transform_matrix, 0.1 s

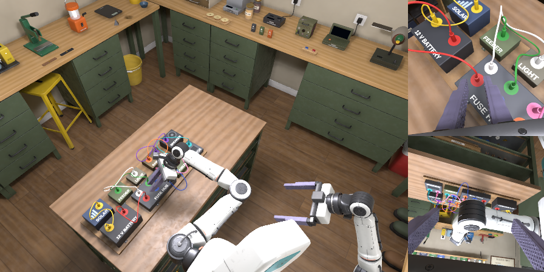R 382 21 381, -15 78 -61, -98 -19 0, 128. L 230 567 148, -49 33 -81, 55 83 0, 28. Base. Camera -173 -2 1325, 52 36 -77, 58 -82 1
right matrix: 0.117 -0.982 -0.149 0.382 -0.603 -0.189 0.775 0.021 -0.789 -0.001 -0.614 0.381; gripper: 0.128
left matrix: -0.670 0.554 -0.494 0.230 0.446 0.833 0.328 0.567 0.593 0.000 -0.805 0.148; gripper: 0.028
base: 0.000 0.000 0.000

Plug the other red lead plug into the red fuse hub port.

right matrix: 0.118 -0.982 -0.148 0.382 -0.603 -0.189 0.775 0.021 -0.789 -0.002 -0.614 0.381
left matrix: -0.701 0.550 -0.454 0.237 0.462 0.835 0.297 0.563 0.543 -0.002 -0.840 0.201
